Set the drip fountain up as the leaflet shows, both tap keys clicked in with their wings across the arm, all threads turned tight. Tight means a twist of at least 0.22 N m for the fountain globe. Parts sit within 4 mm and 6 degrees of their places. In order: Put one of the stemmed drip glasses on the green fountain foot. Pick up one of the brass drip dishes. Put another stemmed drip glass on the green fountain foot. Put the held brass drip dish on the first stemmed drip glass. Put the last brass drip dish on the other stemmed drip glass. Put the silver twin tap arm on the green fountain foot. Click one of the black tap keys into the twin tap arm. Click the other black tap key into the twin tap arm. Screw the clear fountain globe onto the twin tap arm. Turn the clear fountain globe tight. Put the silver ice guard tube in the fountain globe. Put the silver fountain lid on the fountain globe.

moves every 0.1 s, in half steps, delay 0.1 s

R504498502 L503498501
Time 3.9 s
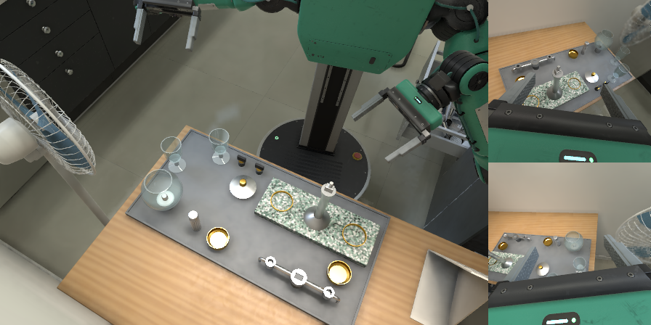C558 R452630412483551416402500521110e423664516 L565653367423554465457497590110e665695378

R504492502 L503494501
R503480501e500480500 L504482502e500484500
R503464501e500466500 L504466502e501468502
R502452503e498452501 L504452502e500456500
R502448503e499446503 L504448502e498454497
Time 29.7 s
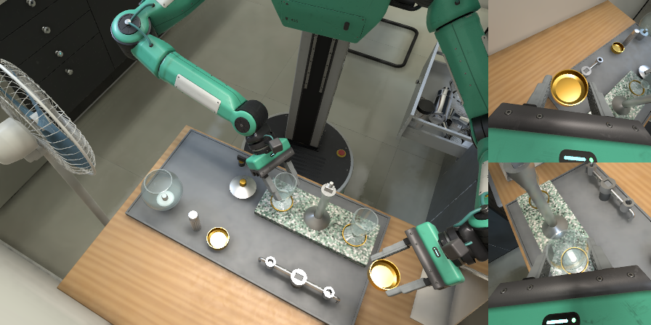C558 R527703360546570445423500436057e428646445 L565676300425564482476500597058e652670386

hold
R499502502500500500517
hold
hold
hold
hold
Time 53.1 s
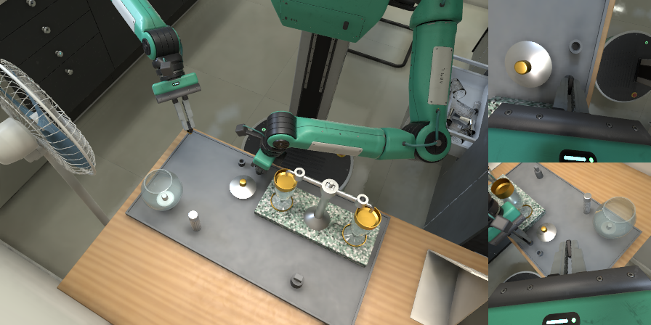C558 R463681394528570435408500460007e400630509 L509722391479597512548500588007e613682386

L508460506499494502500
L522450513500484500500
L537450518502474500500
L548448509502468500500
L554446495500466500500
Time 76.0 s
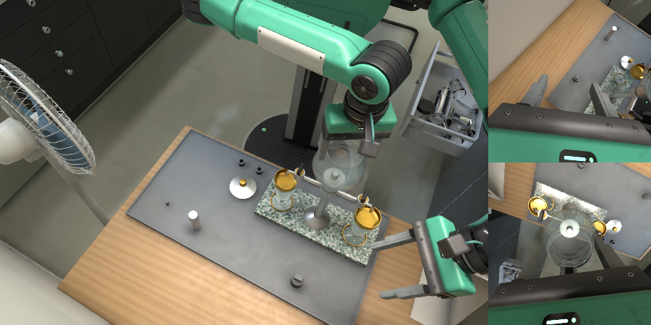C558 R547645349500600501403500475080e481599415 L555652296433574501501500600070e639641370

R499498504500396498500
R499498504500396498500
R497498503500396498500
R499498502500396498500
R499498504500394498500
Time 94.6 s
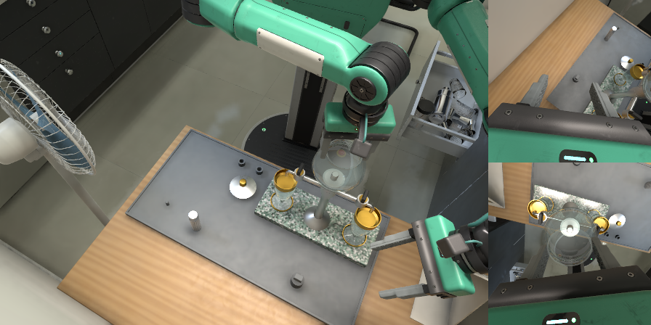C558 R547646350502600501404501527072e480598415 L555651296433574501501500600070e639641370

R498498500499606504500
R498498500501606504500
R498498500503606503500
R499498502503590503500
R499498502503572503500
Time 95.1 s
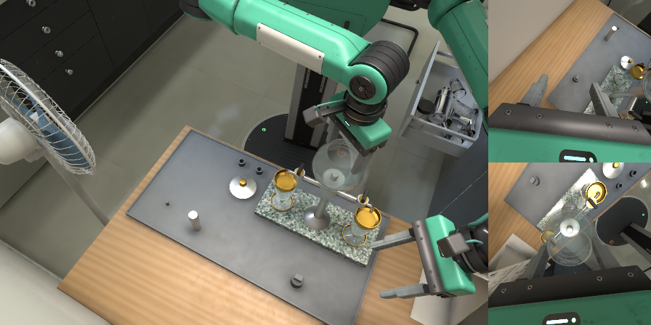C558 R547646350501600500470500595072e480595416 L555651296433574501501500600070e639641370

R499498502502556501500
R498498500502540500500
R498498500502524500500
hold
hold
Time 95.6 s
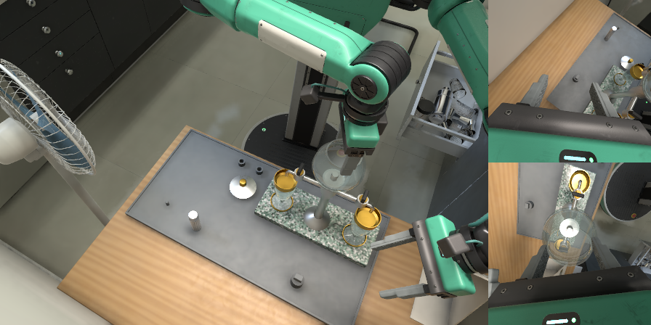C558 R547646350500600500506500600072e481594416 L555651296433574501501500600070e639641370

R499498502500500500500
hold
hold
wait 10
R499498502500500500516
hold
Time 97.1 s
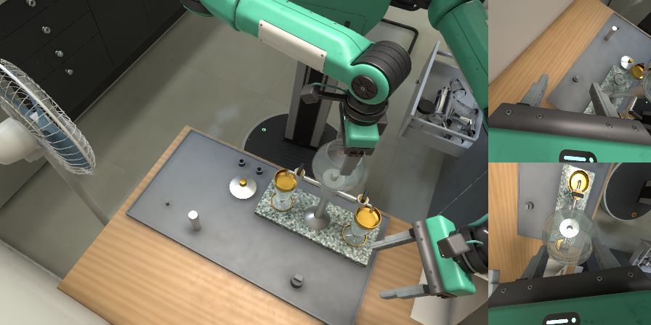C558 R547646350500600500506500600072e481594416 L555652296433574501501500600070e639641370

hold
hold
hold
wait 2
R493478504502498500500
R480462501502494500500
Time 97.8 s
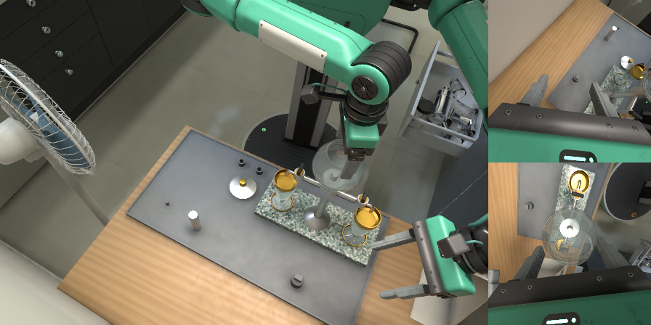C558 R547645350500600500506500600088e481593416 L555652296433574501501500600070e639641370

R451474500500482500500
R424500500500468498500
R411524499500464498500
R409540500500464500460
R414548501500462500460
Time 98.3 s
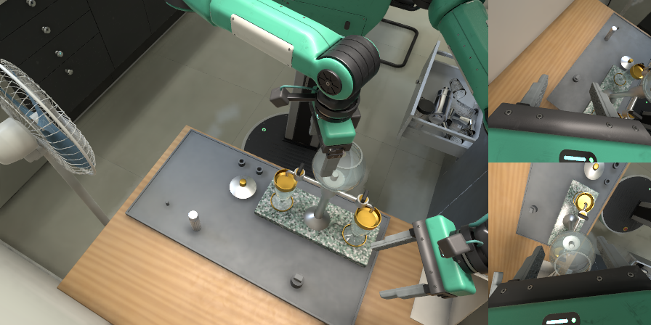C558 R530645349501600501482499598088e466596419 L555652296433574501501500600070e639641370

R418550502500462500464
R420552501500464500500
R419554499500464500500
R419556499500464500500
R422558501500464500500
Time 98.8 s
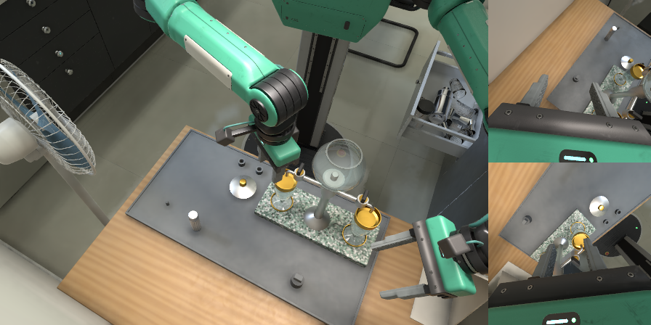C558 R507660348500600501448499585046e451605424 L555652296433574501501500600070e639641370

R422560501498462500500
R424560500498462499500
R424560500500464498500
R426562500500464500500
R428564499500464500500
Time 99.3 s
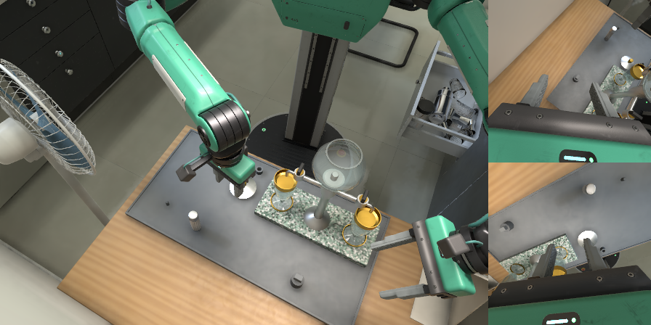C558 R486677347501600501421500562046e440615430 L555651296433574501501500600070e639641370

R430566501500464500500
R433570502498464500500
R438570501498464500500
R455560501500472500500
R474546502500480498500
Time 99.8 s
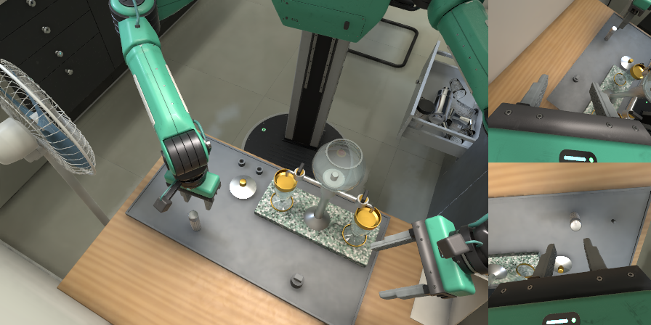C558 R467697347500600501405500531046e436626433 L555652296433574501501500600070e639641370

R488524503498488500500
hold
hold
hold
hold
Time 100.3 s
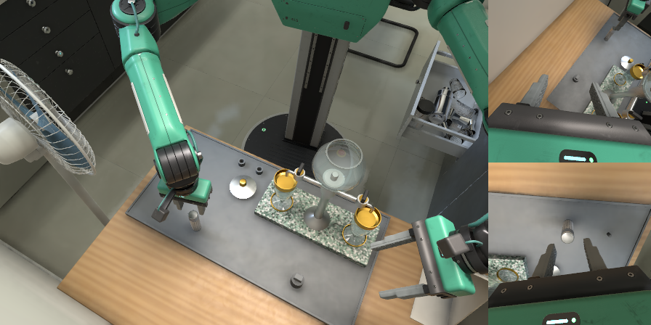C558 R465702347500600501403500524046e436627434 L555652296433574501501500600070e639641370

R500498502
R502498501
hold
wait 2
R500520500
R499540496498498499500
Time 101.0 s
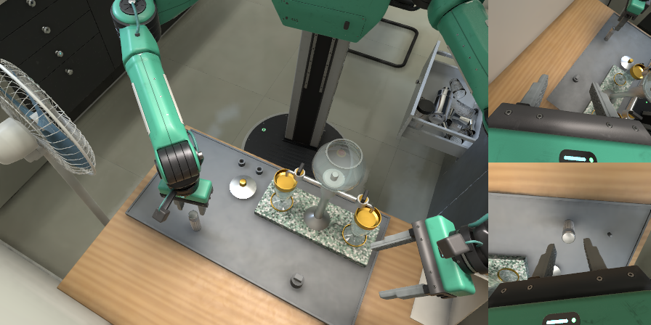C558 R465702346500600501403500524046e436628433 L555651296433574501501500600070e639641370

R499540496
R500528500
R500512502
hold
hold
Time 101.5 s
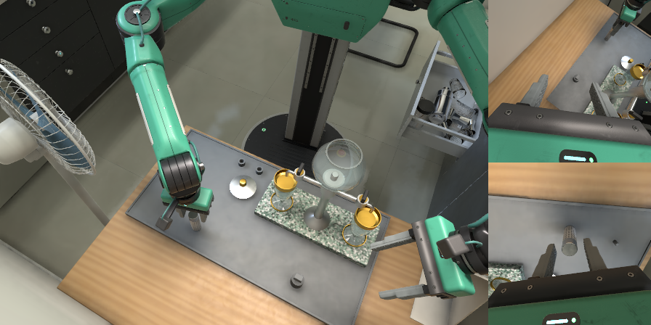C558 R466710345500600500403500523046e438632433 L555651296433574501501500600070e639641370

R499498504500500500471
hold
hold
R500498502
hold
R500498502500500500493
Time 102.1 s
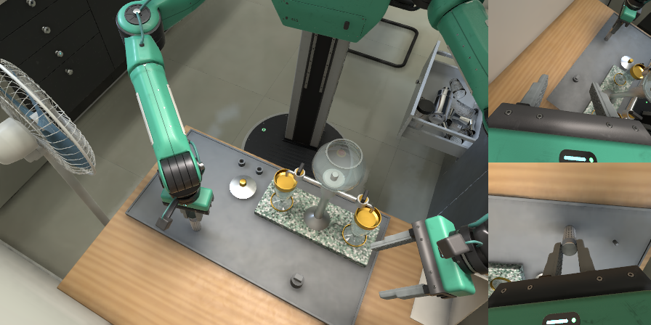C558 R465710345500600500403500523024e438632433 L555652296433574501501500600070e639641370

hold
hold
R501476504500498500500
R503452503
R509428504500494500500
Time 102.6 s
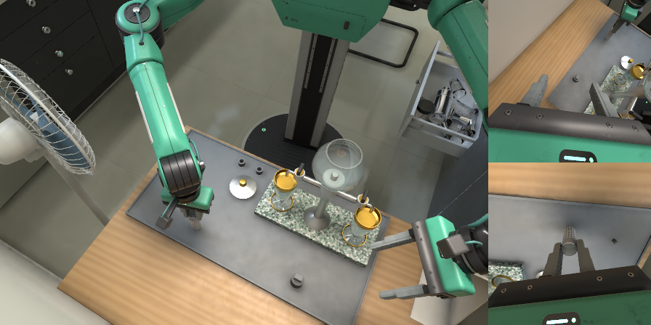C558 R466705345500600500403500523024e437630433 L555652296433574501501500600070e639641370

R520414505500488500500
R534406506500486500500
R547408507500486500500
R553410507500486500500e519454485
R557410507500486500500e525450484
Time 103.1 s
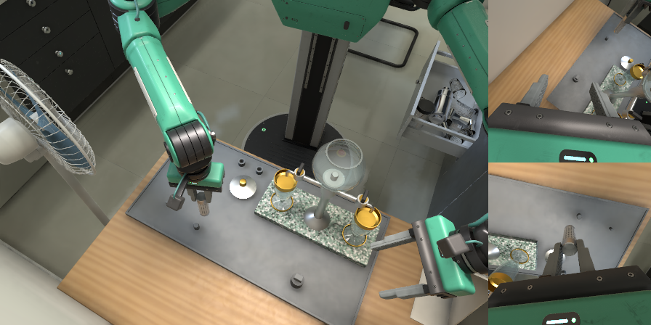C558 R476681346500600500401500510024e438617432 L555651296433574501501500600070e639641370

R559412506500486498500
R562414507501486498500
R564416507502486500500
R565420507500484500500
R568420508500484500500
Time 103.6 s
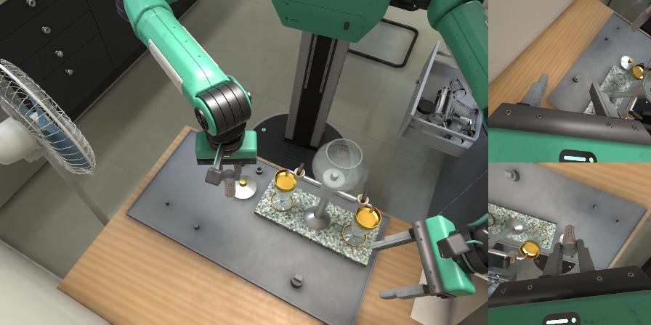C558 R494658347501600500400501496024e445605428 L555652296433574501501500600070e639641370

R570420509500486500500
R570422508500486500500
R570424508500486500500
R574426508500486500500
R576428508500486498500
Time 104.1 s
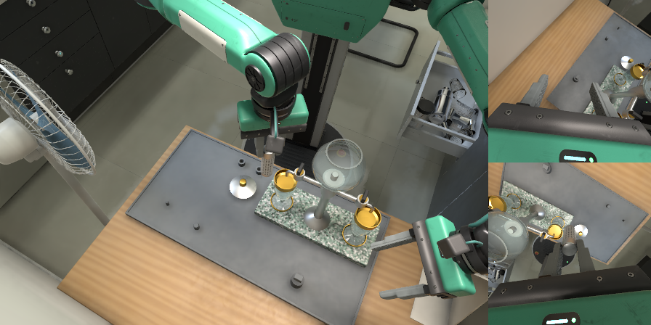C558 R514636348500600501402500482024e459594423 L555652296433574501501500600070e639641370

R576430508500486498500
R579432509500484500500
R582438509498486500500
R585450510500486500500
R580484509500486500500
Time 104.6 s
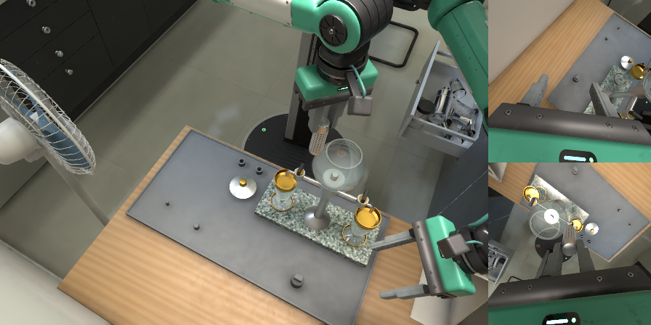C558 R537619350500600501405501469024e478585419 L555652296433574501501500600070e639641370

R568520508500486498500
R538548505500492498500
R509564504
R497570503
R497568503
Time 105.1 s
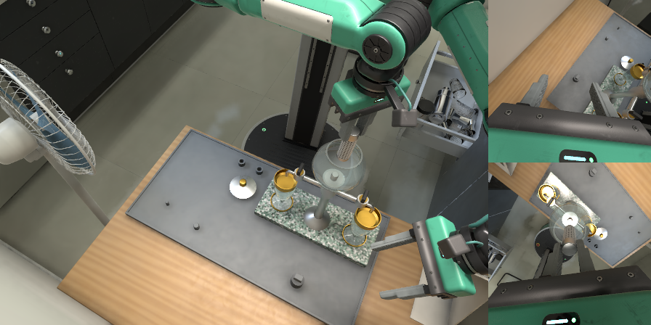C558 R547633350501600501407501463024e482592416 L555652296433574501501500600070e639641370

R501560504
R501548506
R499528504
hold
hold
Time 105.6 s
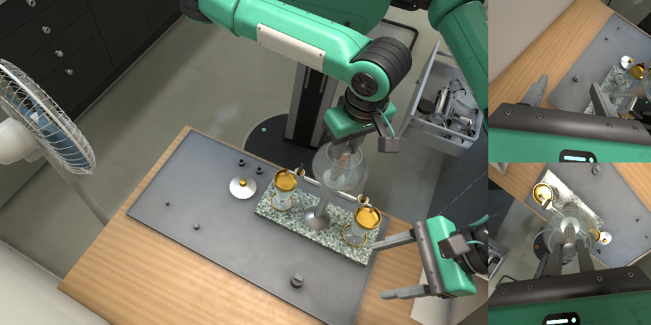C558 R547644350501600501407501463024e480597415 L555652296433574501501500600070e639641370

hold
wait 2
R499500502
R499504502498500500500
R499508502
R499510502
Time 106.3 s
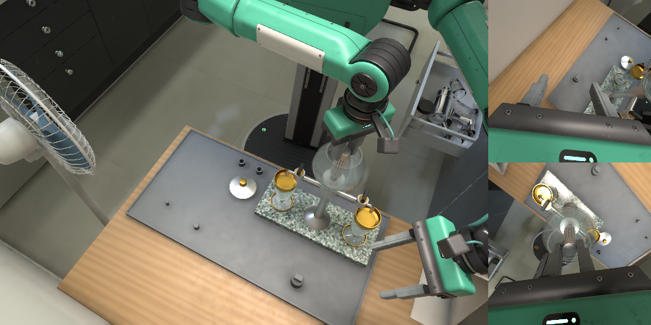C558 R547645350501600500407501462024e480598415 L555652296433574501501500600070e639641370

R499510502
R499508504
R499508504
R499510504
R499510502
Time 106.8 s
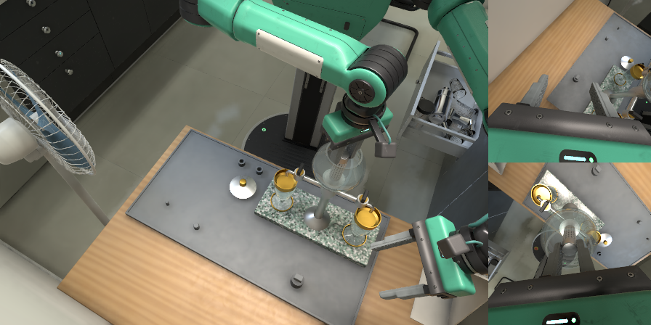C558 R547648350501600500407501463024e479599415 L555652296433574501501500600070e639641370

R499510502
R499506504
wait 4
R497500503
hold
hold
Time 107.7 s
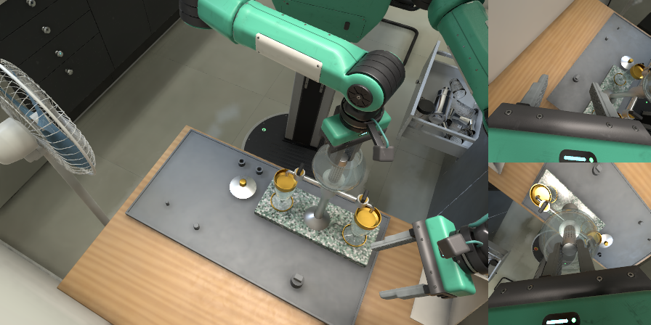C558 R547650350501600500407501463024e479600415 L555652296433574501501500600070e639641370

hold
R499500504500500500510
R499500504500500500507
hold
hold
hold
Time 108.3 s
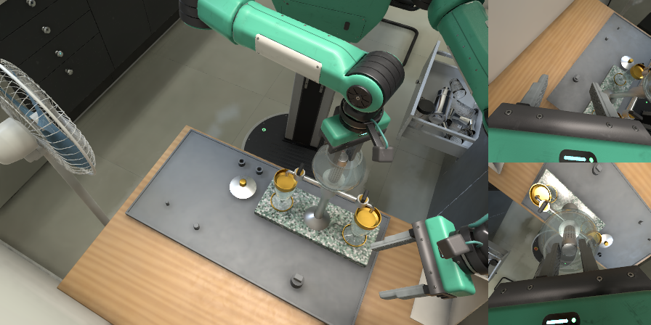C558 R547650350501600500407501463031e479600415 L555652296433574501501500600070e639641370

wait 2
R497478503
R497456505
R494444508496498499500
R484444512491496496500
R457462527486494493500
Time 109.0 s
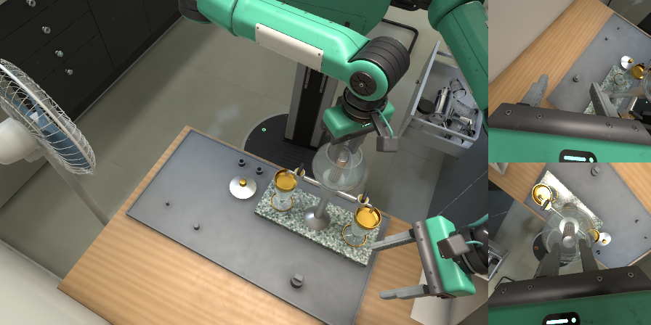C558 R546641350501600498408500462031e476595417 L555652296433574501501500600070e639641370

R430490540483494490500
R418516545483494488500
R422538544483494488511
R432552541483494490500
R436558541481494490500
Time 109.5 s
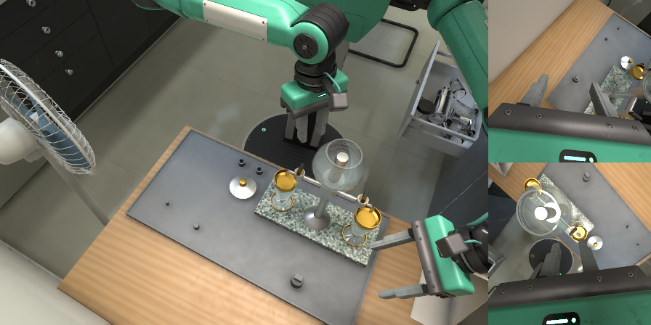C558 R528644361511598482410502456042e445600429 L555651296433574501501500600070e639641370

R439562538481492488500
R439566536483492488500e416554562
R440570533483494490500e425554564
R444574532483494490500e434556566
R450574531481494490500e439562569
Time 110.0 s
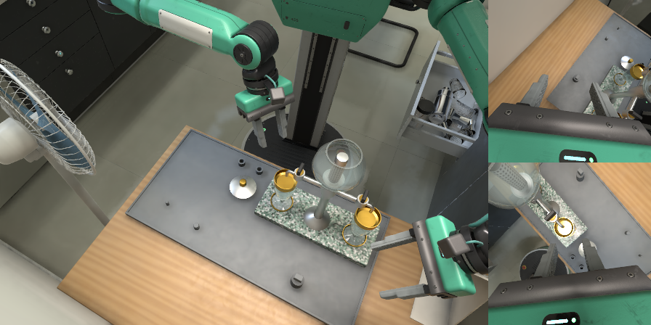C558 R511663370523591466414503450042e422615447 L555651296433574501501500600070e639641370

R453576528481494490500e445566571
R457578525481492488500e457562568
R461584524483492488500
R466584521483494490500
R471588517481494490500
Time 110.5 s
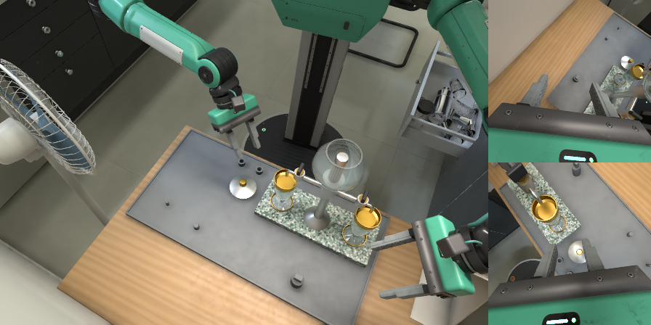C558 R499686377535581452418502443042e410632467 L555651296433574501501500600070e639641370

R479590514481494488500
R484588510483494490500e494554541
R489570505485496491500e501538522
R497550503488496495500
R500526502
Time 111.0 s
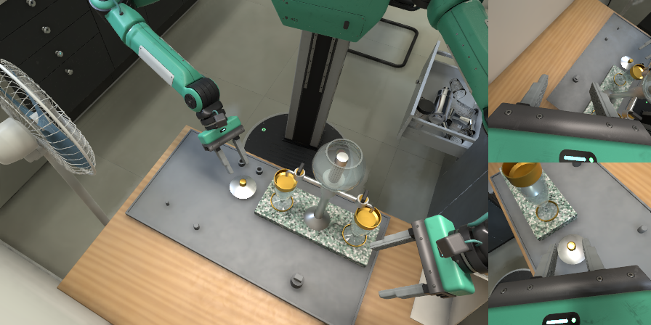C558 R494708379544569443421500439042e409645477 L555651296433574501501500600070e639641370

R500506502
hold
hold
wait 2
R502498501
R504498499
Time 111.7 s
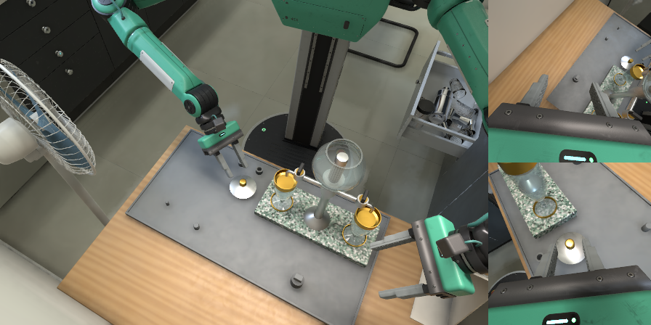C558 R494710379545568442421499438042e409646477 L555652296433574501501500600070e639641370

hold
hold
hold
R511512493500500498500
R518528483
R518538483
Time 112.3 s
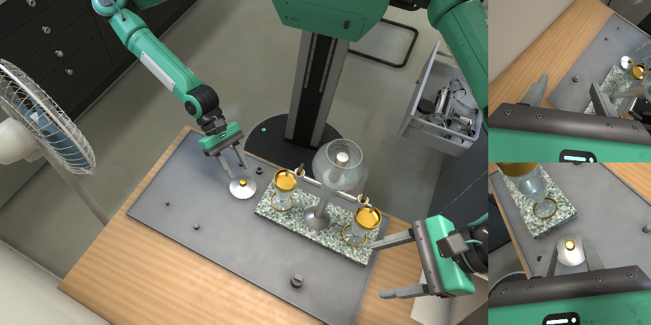C558 R496712378545568442421500438042e411649474 L555651296433574501501500600070e639641370

R512542489
R507534496
R502520501
R500508502
hold
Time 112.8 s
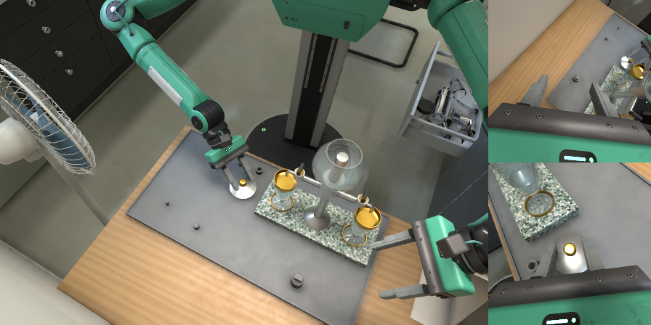C558 R498721375545568442421500438042e413654472 L555651296433574501501500600070e639641370

hold
R501498504500500498471
hold
hold
hold
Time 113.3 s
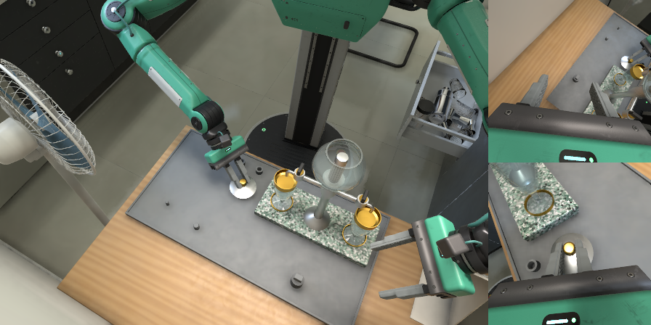C558 R498721375546567442421501438019e413654473 L555652296433574501501500600070e639641370

hold
R500498502500500500493
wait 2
R502472501e496482493
R502444501e490466492
R503420503500498502500e486452493
R505402503500496500500e486444493
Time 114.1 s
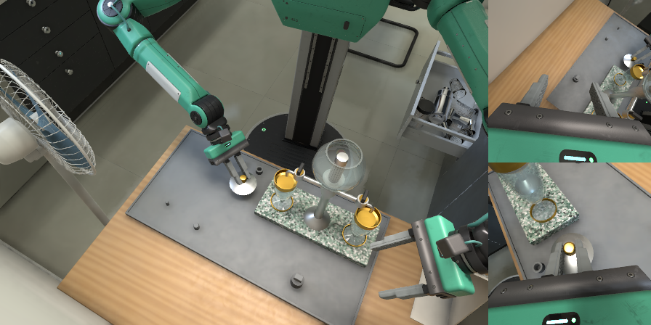C558 R498711375546568442422500438019e411648472 L555652296433574501501500600070e639641370

R508394500500496500500e489442490
R510398500500496500500e493444487
R514398499498496500500e495446487
R516398496498496500500e500450484
R519396493500496500500e502450481
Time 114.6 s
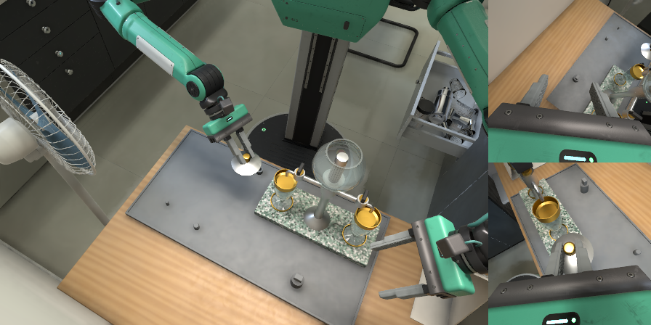C558 R501682374548567443424500435019e409633470 L555651296433574501501500600070e639641370

R523400492500496500500e506452476
R527400491500496500500e510454473
R530402488500496500500e515456468
R535406485500496500500e520456462 Le493498498
R543408481500496500500e524454457
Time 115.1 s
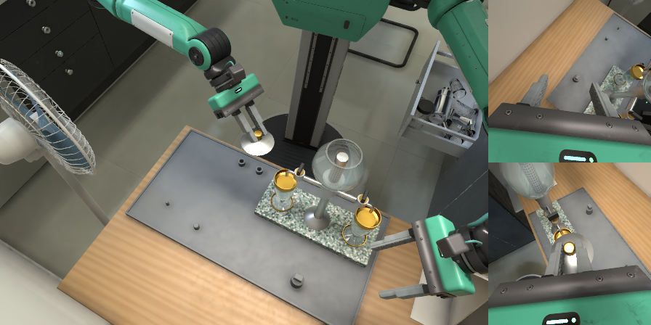C558 R509655370550568446426500432019e412619462 L555652296433574501501500600070e639641370

R550412477498496500500
R555418474
R563426470500496498500
R570436466
R577448462498498500500
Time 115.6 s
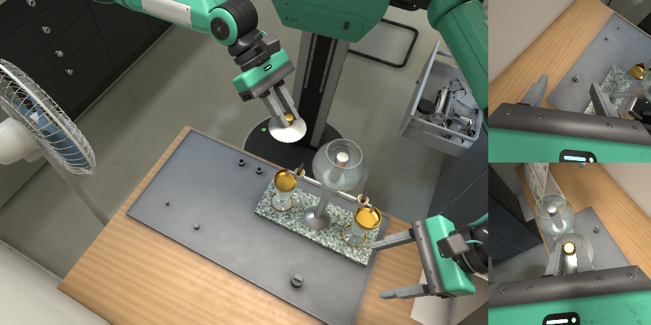C558 R525634362552568448429500430019e423608447 L555651296433574501501500600070e639641370

R583464459498496500500e568472434
R585484459
R581502461500496498500
R559520471
R535530483
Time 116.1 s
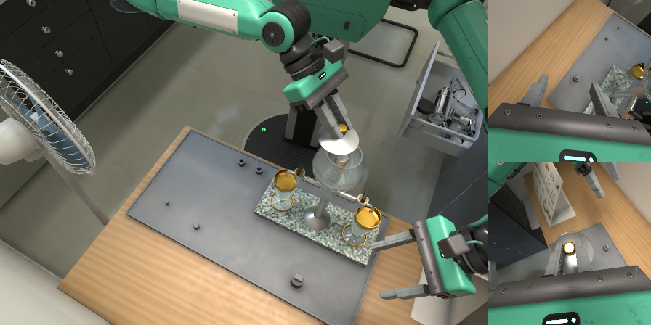C558 R547632350554568449431500428019e441605431 L555652296433574501501500600070e639641370

R513522495498500500500
hold
hold
hold
hold
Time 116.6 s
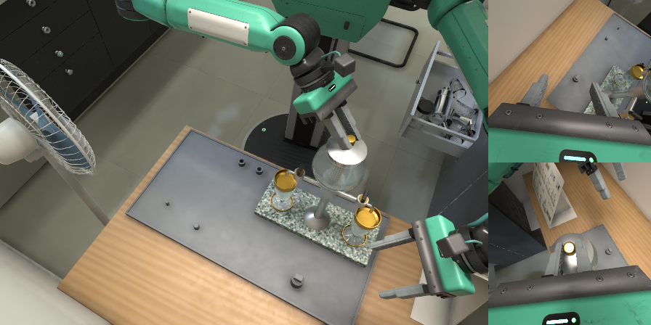C558 R549635349553567449431500428019e443606429 L555651296433574501501500600070e639641370

hold
R497498505
hold
hold
hold
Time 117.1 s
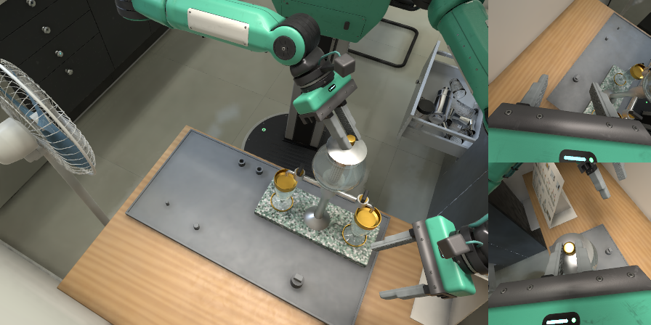C558 R549635349553567449431500428019e442606430 L555652296433574501501500600070e639641370

hold
R499500502
R496504501
R496508501
R496508501501500498500
R499508502
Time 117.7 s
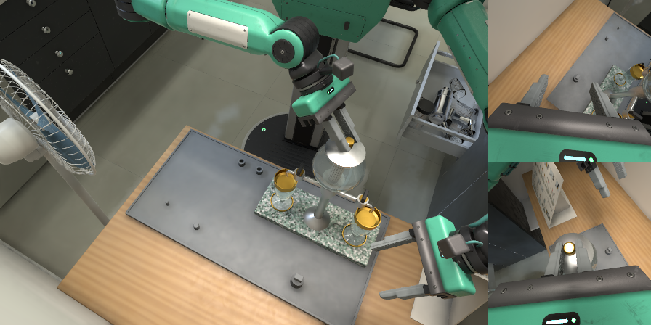C558 R549637349554567449431500427019e442608429 L555652296433574501501500600070e639641370

R499510502500500500500
R499508504
R499504504
hold
hold
R499498502500500500500
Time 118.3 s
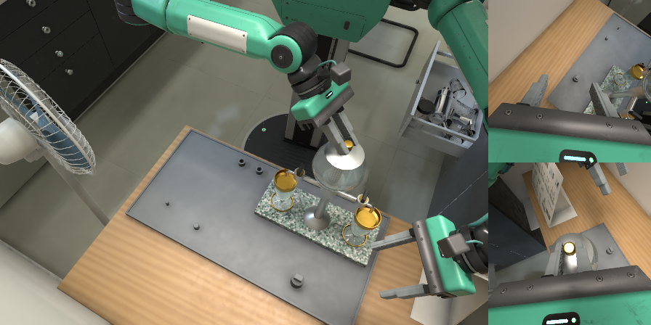C558 R549639348554567449431501427019e442609429 L555652296433574501501500600070e639641370

hold
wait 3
R499498504500500500519
hold
hold
hold
